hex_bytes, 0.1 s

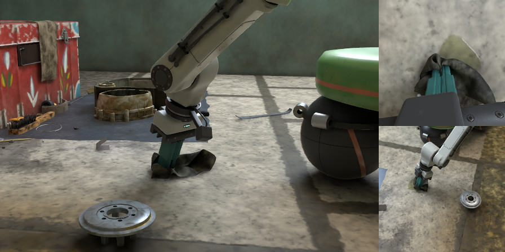R -45 306 883, -24 93 26, 73 0 68, 4. Camera 326, 0 25 97, 100 -1 0

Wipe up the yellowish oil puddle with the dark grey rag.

81385C806800800800FCB
